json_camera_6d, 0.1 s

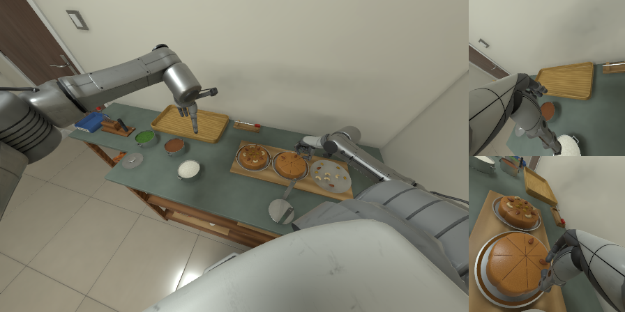R 344 -1 801, 0 62 78, -63 -61 48, 7, tips 17 34 122, 18 68 124, 7 47 80, -11 44 71. L -172 -145 648, 0 63 78, 46 69 -56, 104, tips 9 10 133, 25 -112 135, 7 -113 135, -11 -113 131. Base. Camera 1504, 0 -63 -78
{"right": {"position": [0.344, -0.001, 0.801], "rotation": [-0.775, 0.494, -0.395, -0.632, -0.605, 0.484], "gripper": 0.007, "thumb": [0.017, 0.034, 0.122], "index": [0.018, 0.068, 0.124], "middle": [0.007, 0.047, 0.080], "ring": [-0.011, 0.044, 0.071]}, "left": {"position": [-0.172, -0.145, 0.648], "rotation": [0.890, -0.355, 0.287, 0.457, 0.692, -0.559], "gripper": 0.104, "thumb": [0.009, 0.010, 0.133], "index": [0.025, -0.112, 0.135], "middle": [0.007, -0.113, 0.135], "ring": [-0.011, -0.113, 0.131]}, "base": [0.000, 0.000, 0.000]}

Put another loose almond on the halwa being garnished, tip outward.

{"right": {"position": [0.375, 0.024, 0.778], "rotation": [-0.895, 0.349, -0.277, -0.446, -0.701, 0.556], "gripper": 0.007, "thumb": [0.018, 0.035, 0.122], "index": [0.018, 0.068, 0.123], "middle": [0.007, 0.047, 0.080], "ring": [-0.011, 0.044, 0.071]}, "left": {"position": [-0.172, -0.145, 0.647], "rotation": [0.890, -0.356, 0.286, 0.457, 0.694, -0.557], "gripper": 0.104, "thumb": [0.009, 0.010, 0.133], "index": [0.025, -0.112, 0.135], "middle": [0.007, -0.113, 0.135], "ring": [-0.011, -0.113, 0.131]}, "base": [0.000, 0.000, 0.001]}
